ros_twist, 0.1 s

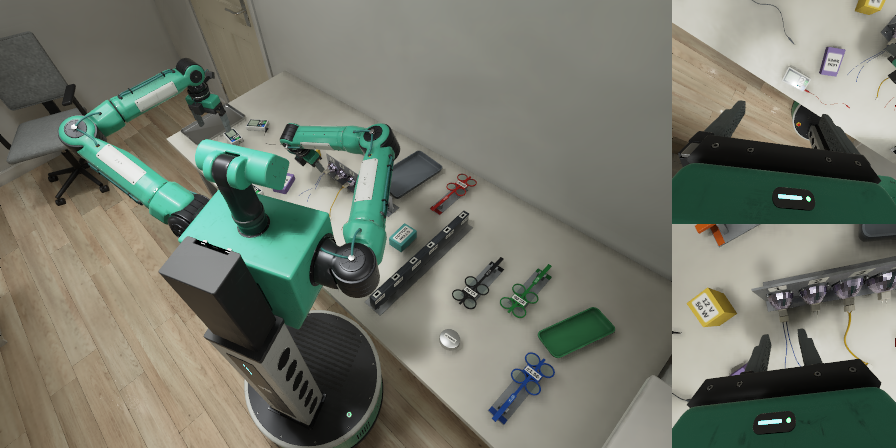R 593 160 99, 32 -14 -94, -39 -92 0, 40. L 462 466 332, 0 0 -100, 0 -100 0, 110. Camera -369 -512 1170, 52 35 -78, 41 -90 -13

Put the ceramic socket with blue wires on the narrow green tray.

right_twist: {linear: {x: 0.033, y: -0.024, z: -0.100}, angular: {x: 0.00, y: 0.00, z: 0.00}}
right_gripper: {position: 0.034}
left_twist: {linear: {x: 0.000, y: 0.000, z: 0.000}, angular: {x: 0.00, y: 0.00, z: 0.00}}
left_gripper: {position: 0.110}
